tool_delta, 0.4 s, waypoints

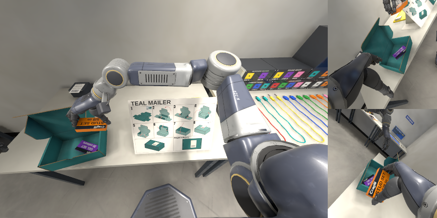R -272 345 239, -18 98 -4, -97 -18 -18, 96, tips 14 -8 124, 21 103 125, 4 103 126, -13 103 121, -28 98 105. L -596 389 101, 4 100 8, -45 9 -89, 96, tips 15 12 123, 21 -105 125, 4 -107 125, -12 -107 122, -27 -103 103. Base. Camera 1391, 0 74 67, 100 0 0

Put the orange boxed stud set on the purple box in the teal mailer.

R557518563506499500485t499515503i500492502m500497500r500497501l500500501 L500500500500500500499t500500500i500498499m500500500r499499500l500499499 B500500500
